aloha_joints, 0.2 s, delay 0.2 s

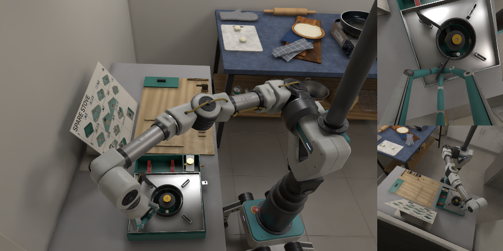R joints 109 -11 -102 29 -75 102 90, 656 119 101, -12 -13 -98, -63 78 -2, 0, tips 0 -8 199, 4 4 199, -4 4 199. Torso joints 227. Base. Camera 592 474 963, -12 -65 -75, -99 14 4
[1.904, -0.196, -1.776, 0.506, -1.306, 1.781, 1.579, 0.00, 0.000, -0.008, 0.199, 0.004, 0.004, 0.199, -0.004, 0.004, 0.199, 0.227, 0.000, 0.000, 0.000]

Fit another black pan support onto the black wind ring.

[1.921, -0.052, -1.742, 0.789, -1.328, 1.635, 1.719, 0.05, 0.000, 0.007, 0.194, -0.011, -0.006, 0.192, 0.011, -0.006, 0.191, 0.227, 0.000, 0.000, 0.000]
